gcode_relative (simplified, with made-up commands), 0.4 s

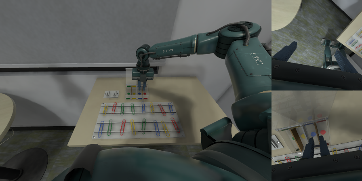R 488 -226 50, -5 3 -100, -38 -93 -1, 16. L 389 395 374, 0 0 -100, 0 -100 0, 110. Base. Head -22 44. Camera 105 -31 443, 67 -27 -69, -38 -93 0

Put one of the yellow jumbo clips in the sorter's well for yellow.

T1 G91 G1 X-8.8 Y79.6 Z5.8 A5.2 B12.3 C0.0 S29.0
